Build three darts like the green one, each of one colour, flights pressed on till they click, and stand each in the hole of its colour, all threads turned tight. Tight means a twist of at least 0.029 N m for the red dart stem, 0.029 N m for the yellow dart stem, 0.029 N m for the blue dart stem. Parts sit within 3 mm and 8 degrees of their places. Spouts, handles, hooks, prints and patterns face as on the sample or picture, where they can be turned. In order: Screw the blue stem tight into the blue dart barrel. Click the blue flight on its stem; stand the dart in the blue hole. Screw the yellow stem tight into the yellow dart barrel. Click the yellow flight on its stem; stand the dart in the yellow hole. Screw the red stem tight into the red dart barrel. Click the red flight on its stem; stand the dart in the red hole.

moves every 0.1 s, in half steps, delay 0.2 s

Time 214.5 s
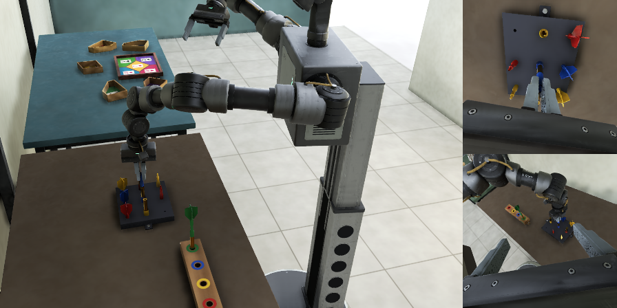C532 R480636631468561427409501541110e498620738 L432739578500600500400500507007e479643547

L498510499500634500500e500510500
L498510499500634500500e498504499
L500510500500636500500e499504497
L500510500500634500500e500506500
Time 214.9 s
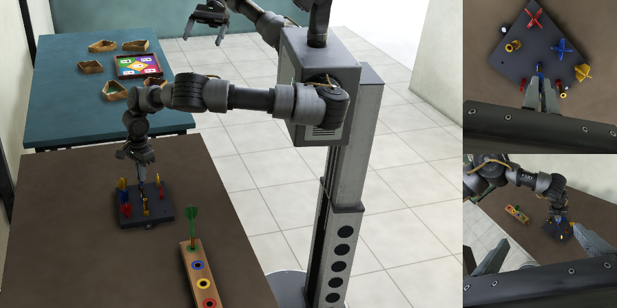C532 R480636631468561427409501541110e498620737 L432739578500600500435500576007e479643546

L500510500500634500500e500506500
L497510501500634500500e498502499
L498510499500636500500e500508500
L500510500500634500500e499506497
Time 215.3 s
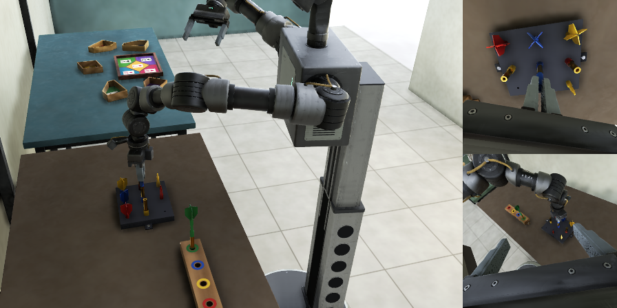C532 R480636631468561427409501541110e498620737 L432739578500600500530500595007e479643546

L500510500500634500500e499504497
L499510502500634500500e499502502
L499510502501636498500e498504499
L500510500501634498500e499502502
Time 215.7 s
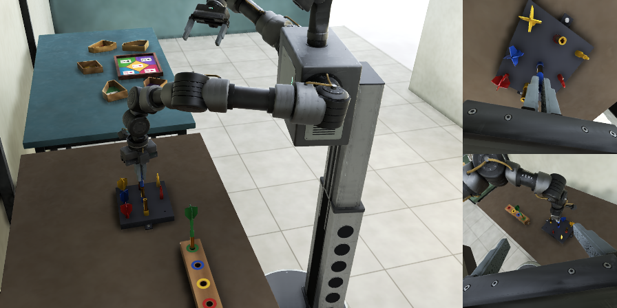C532 R480636631468561427409501541110e498620738 L432739578499600500593501536007e479642546

L500510500501634498500e500496504
L499510502500634500500
L499510502500636500500
L500510500500622500500
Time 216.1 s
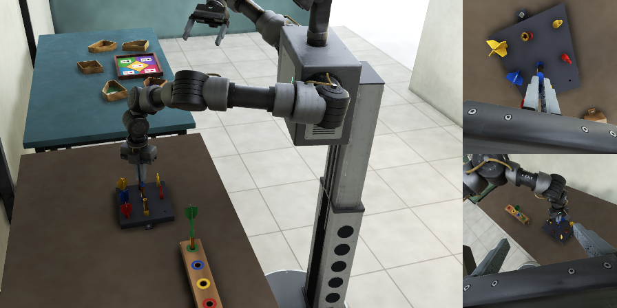C532 R480636631468561427409501541110e498619738 L432739578500600500591500459007e479642547

L500510500501580498500
hold
hold
hold
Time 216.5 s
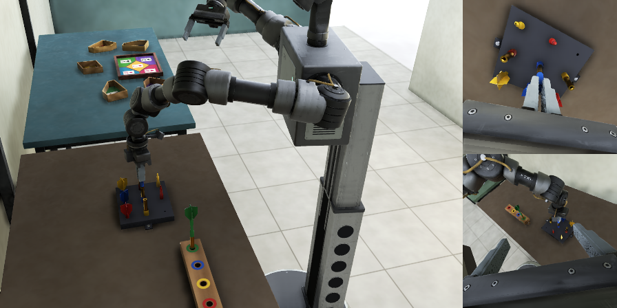C532 R480637631468561427409501541110e498620738 L432739578500600500546500411007e479637550

L502508501500500500513
L502504501
L500500500500494500500
L498498499500452500500
L500496500500408500500
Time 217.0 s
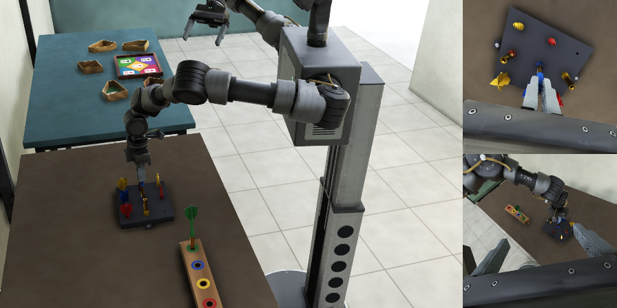C532 R480637631468561427409501541110e498620738 L432740578500600500545500411020e479637550

L502500501500380500500
L500500500500374500500
L501500498500374500500
L500500500500372500500
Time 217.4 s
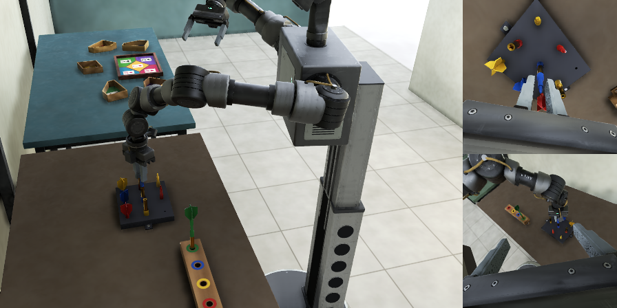C532 R480637631468561427409501541110e498620738 L432739578500600500583500444020e479640548

L500500500500372500500
L500500500500372500500
L501500498500372500500
L502500501500374500500
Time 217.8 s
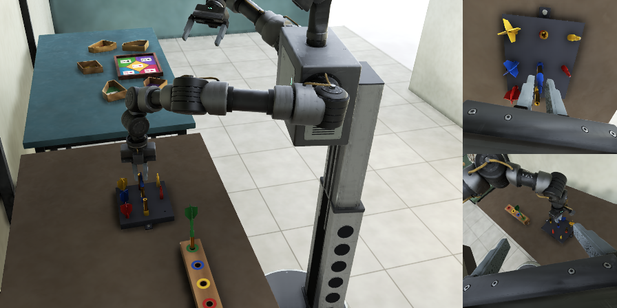C532 R480637631468561427409501541110e498620738 L432739578500600500597500525020e479646545

L500500500498374499500e501514503
L500500500498374499500e502502505
L500500500498372499500e500496504
L500498500499372502500e501498498
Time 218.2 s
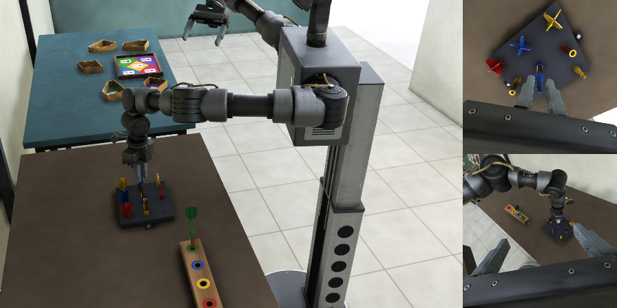C532 R480637631468561427409501541110e498621737 L432740578500600500534500594020e478650544

L503502499500372500500e501500498
L500498500500372500500e499502502
L500502500500374500500e501502503
L500500500500372500500e498498499
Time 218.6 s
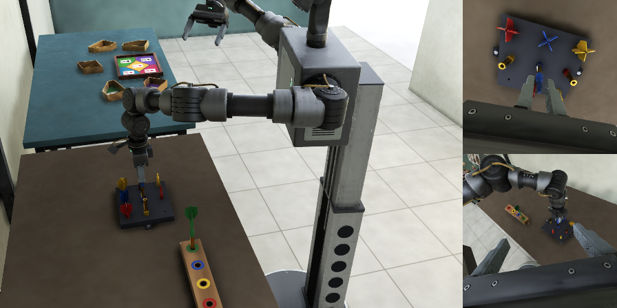C532 R480636631468561427409501541110e498620738 L432739578500600500450500587020e478650544

L500500500500372500500e501498498
L500500500500372500500e500502500
L502500501500372500500e500500500
L500498500500372500500e497500501
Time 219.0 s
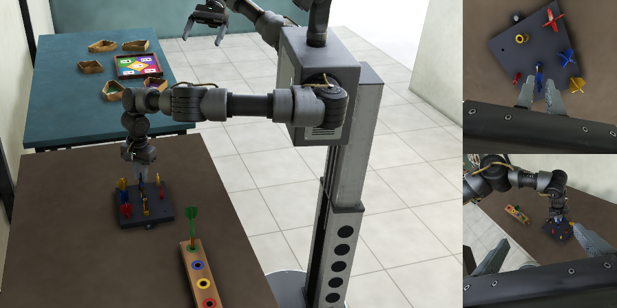C532 R480637631468561427409501541110e498620738 L432739578500600500402500519020e478650544

L501500498500374500500e498498499
L500500500500372500500e500500500
L500500500500374500500e500500500
L500500500500372500500e497504501
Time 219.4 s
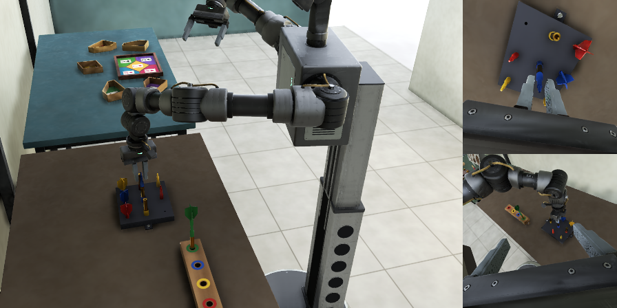C532 R480637631468561427409501541110e498620738 L432739578500600500415500447020e478650544

L500498500500372500500
L502500501500372500500
L501500498500378500500e502522496
L501502498500386500500
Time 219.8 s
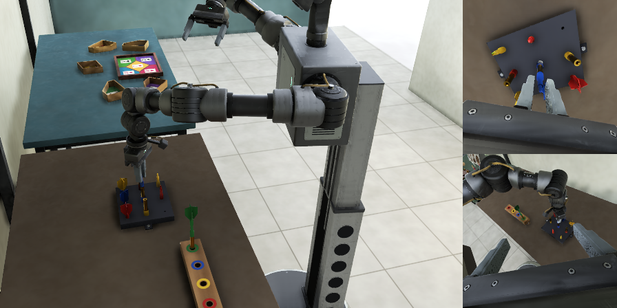C532 R480637631468561427409501541110e498620738 L432739578500600500485500401020e478651544

L501500498500418500500
L502500501500458500500
L500498500
hold
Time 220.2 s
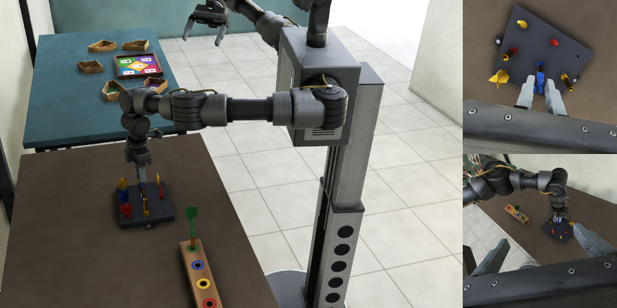C532 R480637631468561427409501541110e498620737 L432739578500600500556500417020e479655544

hold
L500500500500502500480
hold
hold
hold
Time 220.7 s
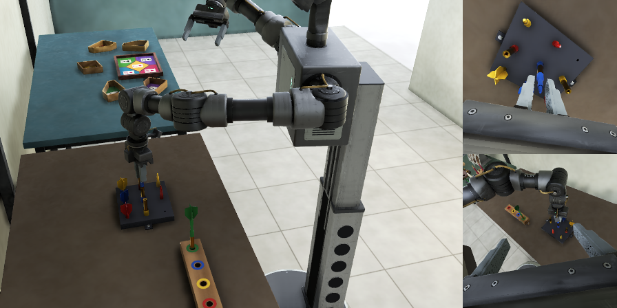C532 R480637631468561427409501541110e498620737 L432739578500600500560500420020e479655544

hold
hold
L500502500500506500500
L500506500500528500500
L501510498501556498500e500490504
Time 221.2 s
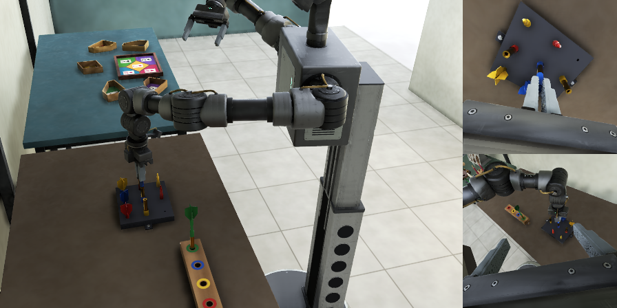C532 R480637631468561427409501541110e498620737 L432739578500600500559500419007e479655544

L501510498501592498500e500482504
L500510500500618500500e499478502
L500510500500632500500e497478503
L500510500500634500500
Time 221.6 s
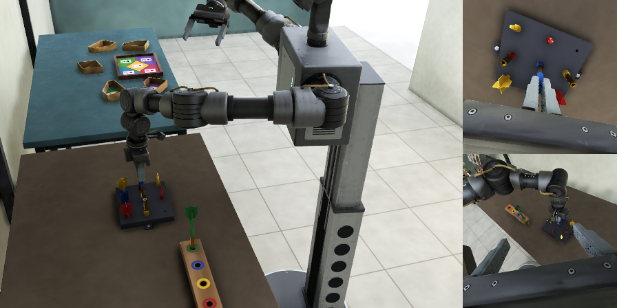C532 R480636631468561427409501541110e498620738 L432739578500600500529500404007e479653544

L500510500500634500500
L500510500500634500500
L500510500500636500500
L498510499500634500500
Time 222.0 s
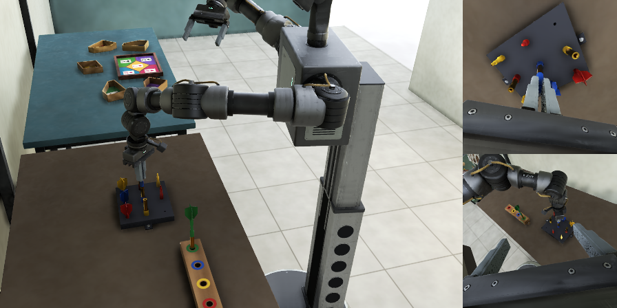C532 R480637631468561427409501541110e498620738 L432739578500600500445500417007e478648545

L498510499500634500500e502488510
L498510499500634500500e500496504
L500510500500634500500e500508500
L500510500500634500500e500508500
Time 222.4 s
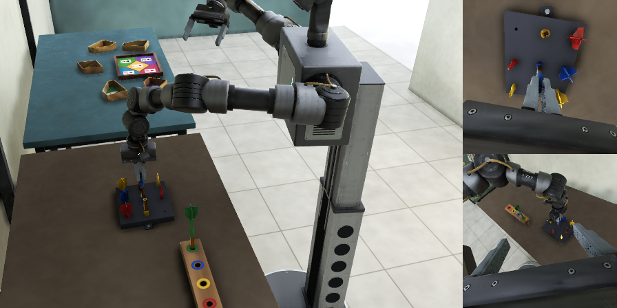C532 R480637631468561427409501541110e498620737 L432739578500600500400500503007e479643546

L498510499500634500500e498502499
L500510500500634500500e498498499
L500510500500634500500e497504497
L500510500500636500500e499508497
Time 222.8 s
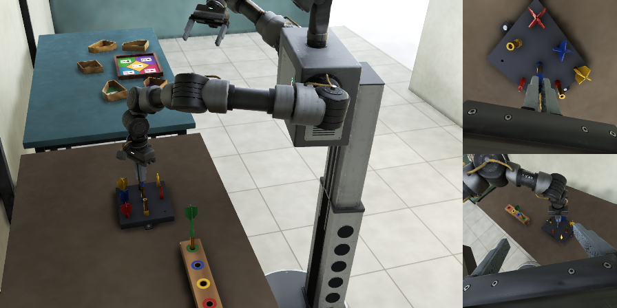C532 R480637631468561427409501541110e498620737 L432740578500600500431500573007e479643547

L498510499500636500500e499508497
L498510499500636500500e499506497
L500510500502634501500e500502496
L500510500500636500500e499502497
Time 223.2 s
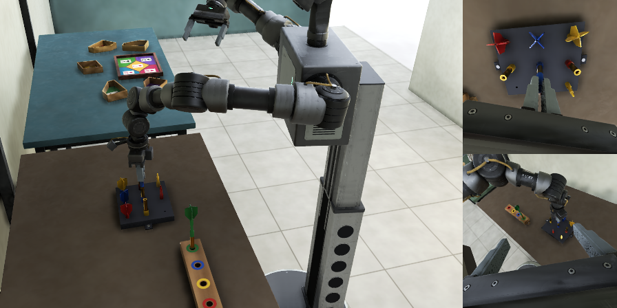C532 R480637631468561427409501541110e498620738 L432740578500600499514501599007e479643546

L500512500500634500500e500504500
L500514500500634500500e500510500
L500514500501636498500e500514500
L500516500501634498500e500506504
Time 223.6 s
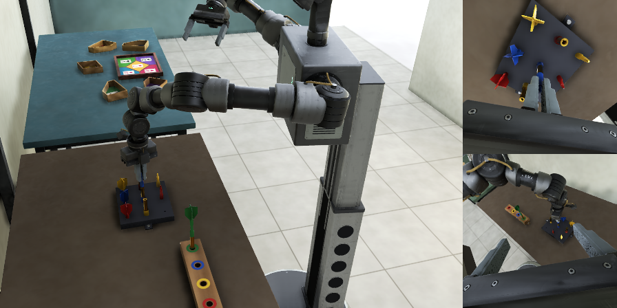C532 R480637631468561427409501541110e498620738 L432740578499600500591501541007e479643546

L500516500501636498500
L500518500500634500500
L500520500500634500500
L500520500500620500500
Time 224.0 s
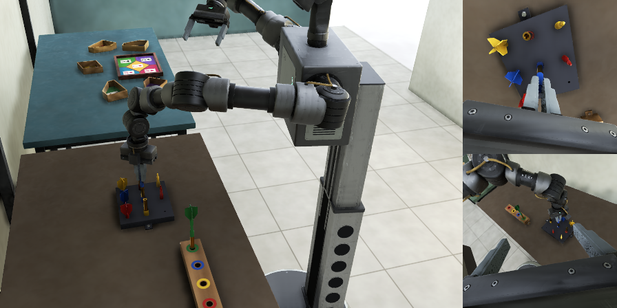C532 R481636631468561427409501541110e498620738 L432740578500600500589500454007e479640548

L500520500501576498500
hold
hold
hold
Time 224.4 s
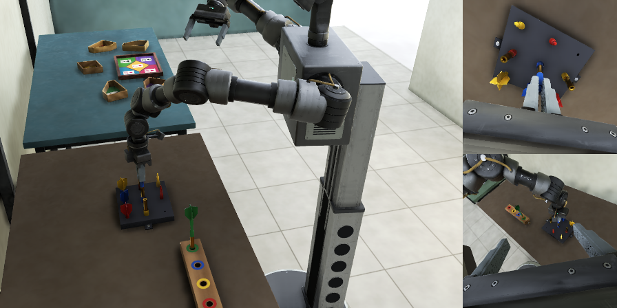C532 R481636631468561427409501541110e498620738 L432740578499600500544500410007e480637550

L500510500500502500512
L500502500500494500500
L500500500501458498500
L500500500501416498500
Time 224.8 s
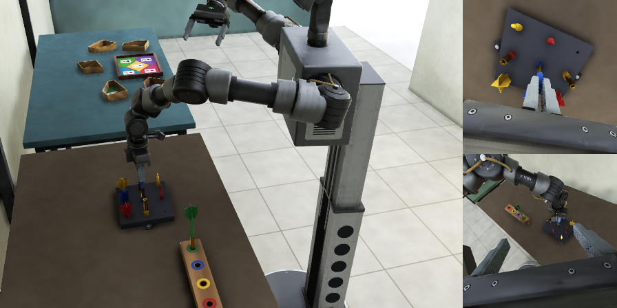C532 R480637631468561427409501541110e498620738 L432740578499600500541500409007e480636550

L501498498500392500500
L503498499500388500500
L502498501500388500500
L500502500500394500500
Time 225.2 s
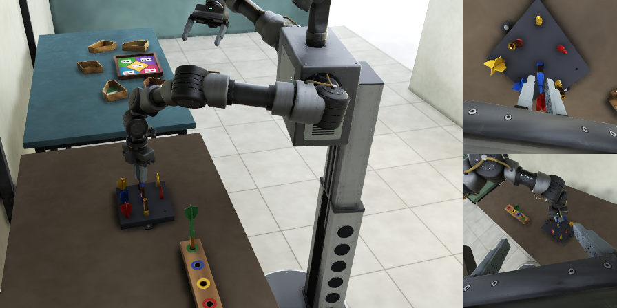C532 R480637631468561427409501541110e498620738 L432740578500600500583500444019e479639548

L497502501500428500500
L500502500500468500500
hold
hold
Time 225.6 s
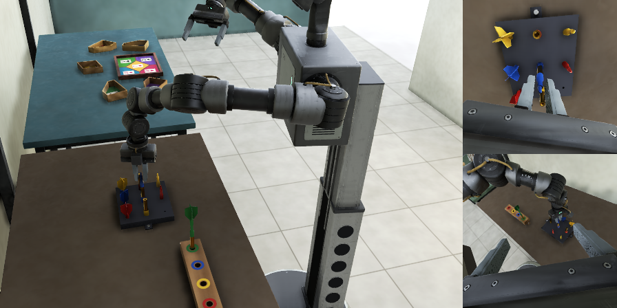C532 R480637631468561427409501541110e498620738 L432740578500600501600500501019e479644545

hold
hold
L498500499500500500481
hold
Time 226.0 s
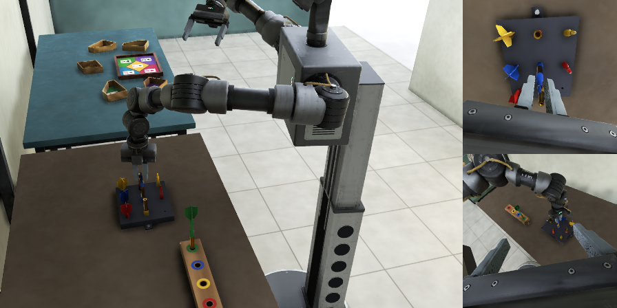C532 R480637631468561427409501541110e498620738 L432740578500600501600500501019e479643545

hold
hold
L503502499500504500500
L501506498500524500500
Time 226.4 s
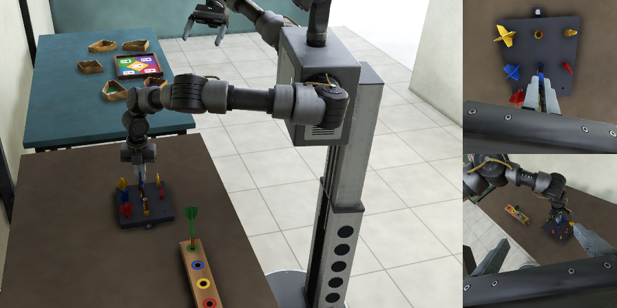C532 R480637631468561427409501541110e498620738 L432740578500600501600500501007e479643545

L500510500498546499500
L500514500498570499500
L500516500500584500500
L501516498500594500500
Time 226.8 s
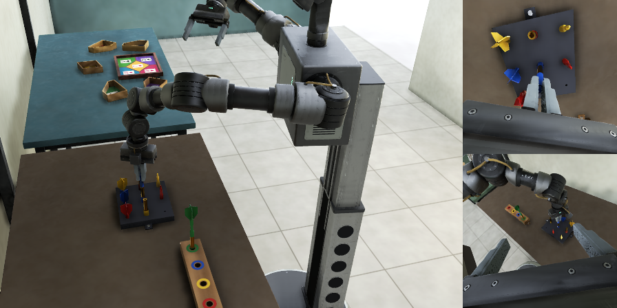C532 R480636631468561427409501541110e498620738 L432740578500600500597500475007e479642547

L499518497500594500500
L498520499501594498500
L498520499499588497500
L498520499498560499500
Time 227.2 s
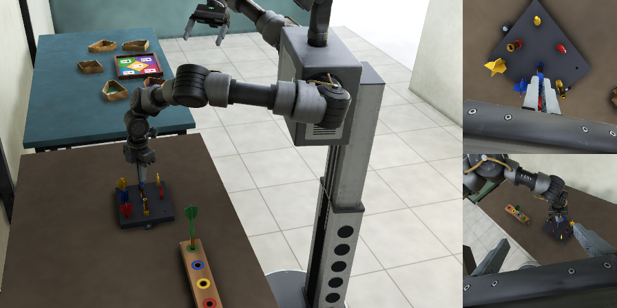C532 R481636631468561427409501541110e498620738 L432740578499600500569501428007e479639548

hold
hold
hold
L499510497500500500512
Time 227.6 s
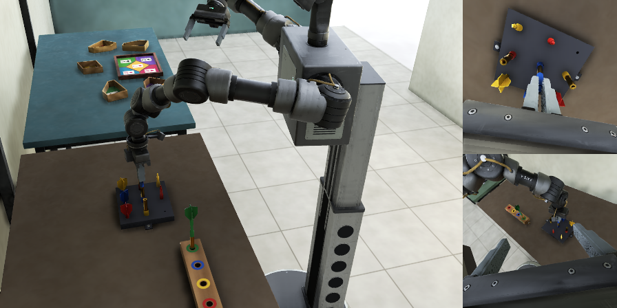C532 R481636631468561427409501541110e498620738 L432740578500600500542500409007e480637551

L500502500500494500500
L498500499500460500500
L497496501500424500500
L503498499500400500500
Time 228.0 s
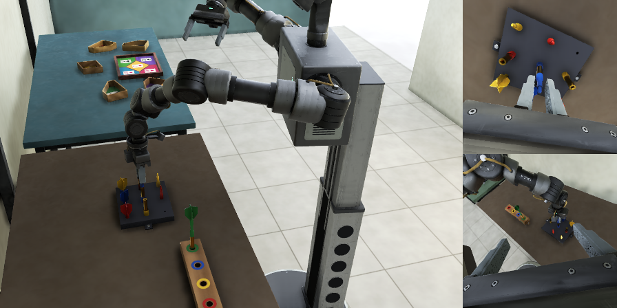C532 R480637631468561427409501541110e498620738 L432740578500600500549500413019e480637550

L504498500500394500500
L503500499500392500500
L498500499500394500500
L498502499500394500500
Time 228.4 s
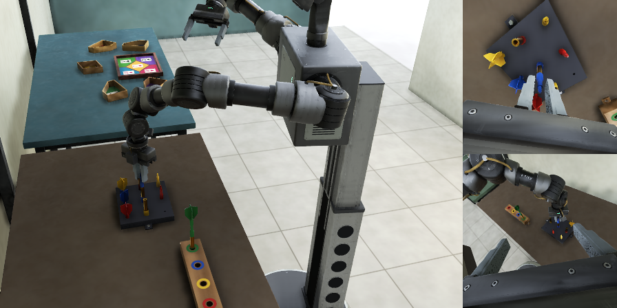C532 R480636631468561427409501541110e498620738 L432740578500600500594500465019e479641547

L500500500500394500500
L500500500500394500500
L500500500500400500500
L500500500498434499500
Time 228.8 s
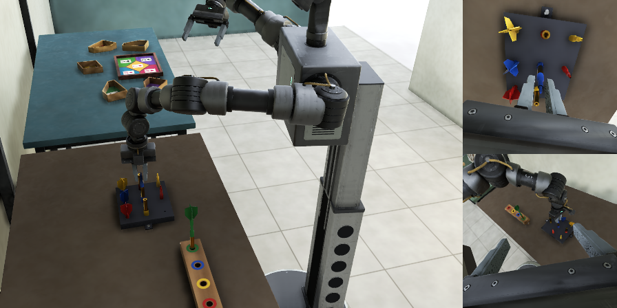C532 R480637631468561427409501541110e498620738 L432740578500600501594500535019e479646545

L502500501498472499500
hold
hold
hold
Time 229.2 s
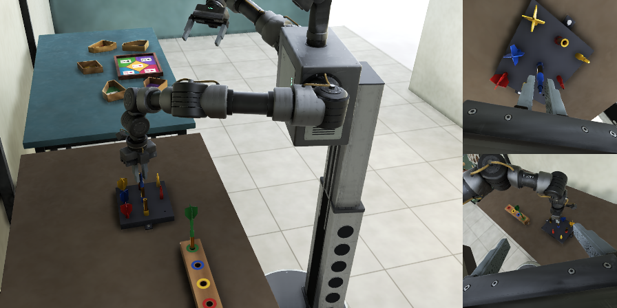C532 R480637631468561427409501541110e498620738 L432740578500600500579500561019e478648545

L501500498500500500481
hold
hold
hold
hold
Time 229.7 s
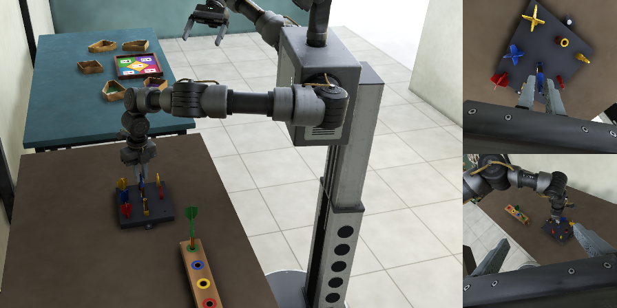C532 R480637631468561427409501541110e498620738 L432740578500600500579500561008e478648545

hold
L500502500502514501500
L500508500502536501500
L500510500500564500500
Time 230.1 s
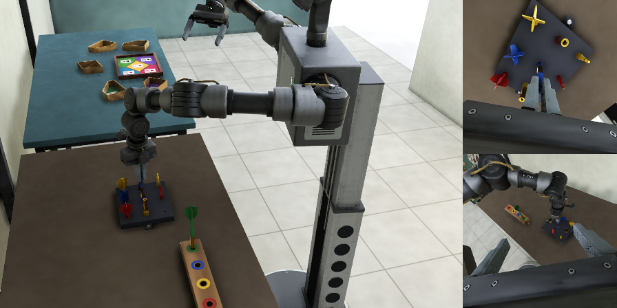C532 R480637631468561427409501541110e498620738 L432740578500600500581500559007e478647545

L500512500500592500500
L500514500500610500500
L500514500500616500500e502494505
L500516500501618498500e498496504
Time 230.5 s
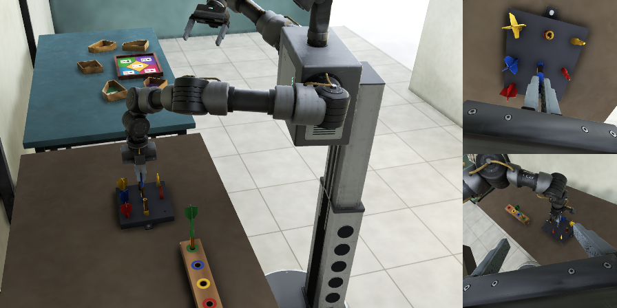C532 R481636631468561427409501541110e498620738 L432740578500600500600500508007e479644546

L500518500501620498500e500496509
L500518500501618498500
L500520500500618500500
L500520500500598500500e503480517
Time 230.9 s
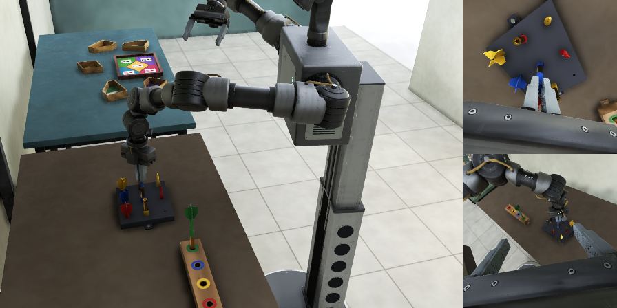C532 R481636631468561427409501541110e498620738 L432740578500600500582500443007e479642547

L500520500501556498500
L500520500501520498500
L500520500
hold
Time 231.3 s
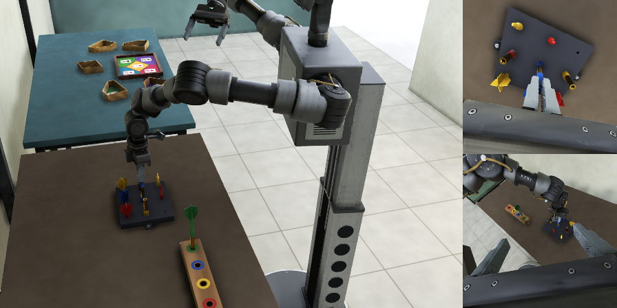C532 R481636631468561427409501541110e498620738 L432740578500600500542500409007e479637550

L500518500501502498540
L500512500501502498540
L500502500501498498540
L498494499500478500538
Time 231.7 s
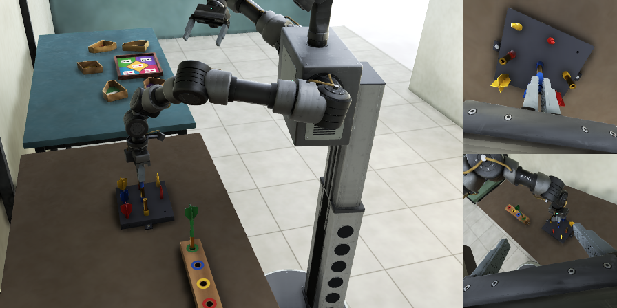C532 R481636631468561427409501541110e498620738 L432740578500600500541500409008e479637550

L498490499499454502500
L504498500500422500500
L503496499500396500500
L500484500500384500500
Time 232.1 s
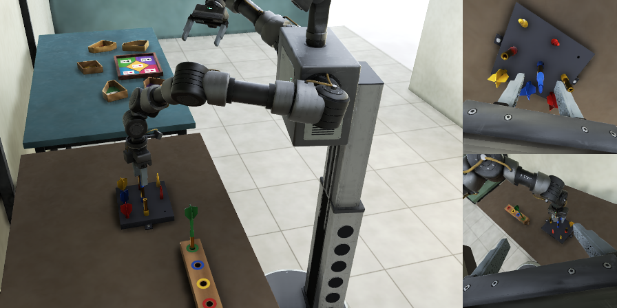C532 R480637631468561427409501541110e498620738 L432740578500600500558500419053e479637549

L498470499500386500500
L498464499500386500500
L500468500500384500500
L500472500500378500500
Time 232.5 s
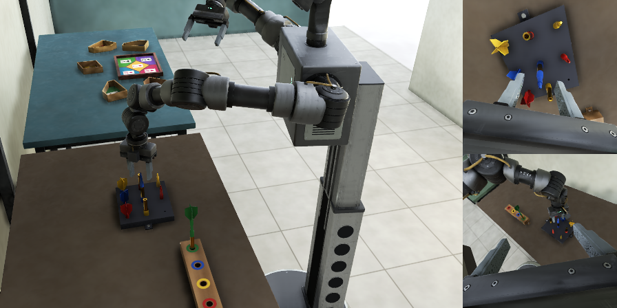C532 R480637631468561427409501541110e498620738 L432735578500600500600500490053e479640545

L498474499500380500500
L489480495500380500500
L481486493500380500500e499506511
L477490494502378501500e500500513
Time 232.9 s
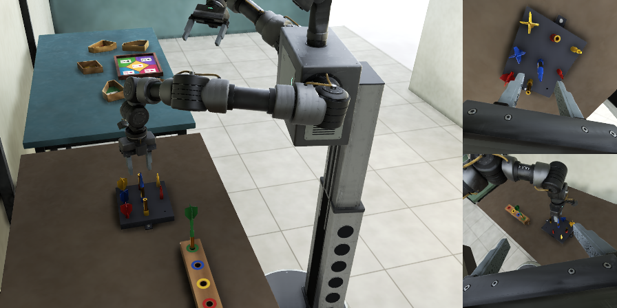C532 R480637631468561427409501541110e498620738 L431730578499600500581500558053e479641543

L474492495502378501500e499500517
L475496493504378502500e501508516
L475500493504380502500e500510515
L476504491504380502500e502516519
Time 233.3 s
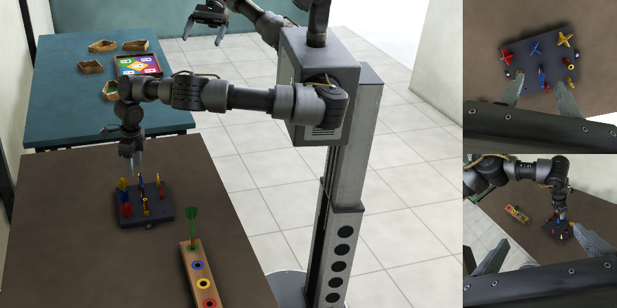C532 R480637631468561427409501541110e498620737 L426728576499600501502499600053e479643546

L473502492504378500500e499518526
L477512492504378500500e500522524
L478514494504380500500e502520525
L482518496504380500500e501520522
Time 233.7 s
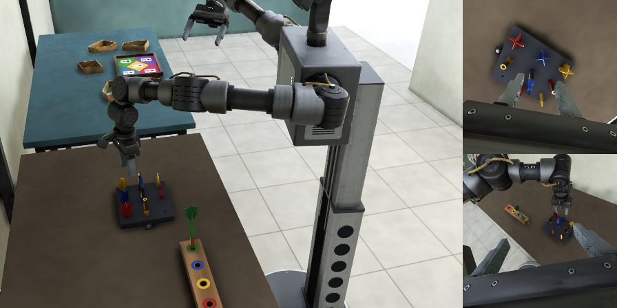C532 R480637631468561427409501541110e498620738 L421730574497600502428496569053e479646550

L486524496507378499500e500526515
L488524497507378499500e501524512
L491524496507380499500e501522507
L495526497507380499500e501524503
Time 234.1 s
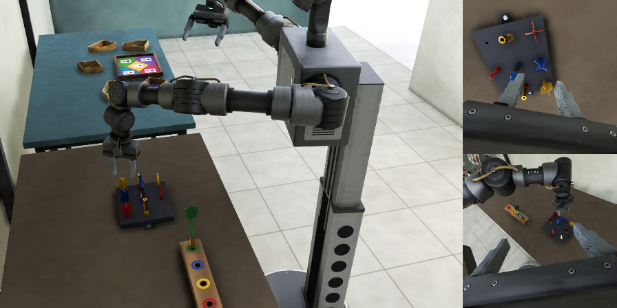C532 R480637631468561427409501541110e498620737 L418733574495600503400496495053e479651554

L495526497507384499500e501522503
L496532498507404499500e502528505
L498534499505430498500e505530513
L499536502504460500500
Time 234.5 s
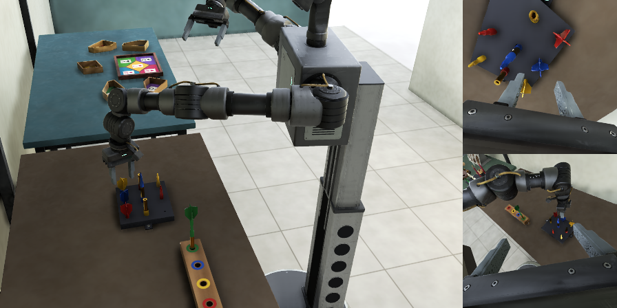C532 R480637631468561427409501541110e498620737 L417738573494600504426498433053e479654555

L499530502502484501500
L500518500
hold
hold
